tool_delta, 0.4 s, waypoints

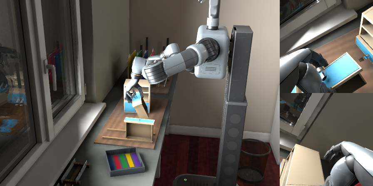R 65 690 2091, -24 96 12, -82 -27 50, 70, tips 17 3 123, 27 90 125, 6 90 124, -13 40 67. L -16 784 1869, 42 91 3, 91 -42 4, 51, tips 16 -14 123, 27 -81 125, 6 -82 124, -13 -42 56. Base. Camera 967, 0 37 93, 100 -1 0

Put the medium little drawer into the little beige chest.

R500500500500500500501t500500500i500500500m500500500r500500500 L501499497468527459485t505461489i498522496m500521494r500500500 B500500500
